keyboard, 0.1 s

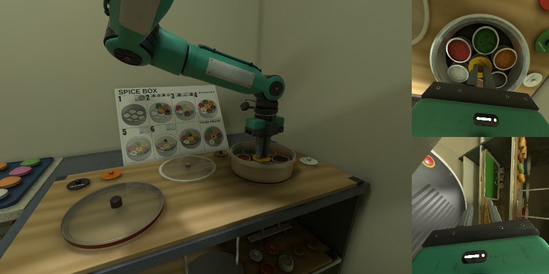R 176 608 67, -69 55 48, -36 -83 43, 34. L 177 245 569, -1 100 1, 93 0 37, 13. Base. Camera 1127, 0 31 95, 100 2 0

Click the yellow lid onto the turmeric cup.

L> x13
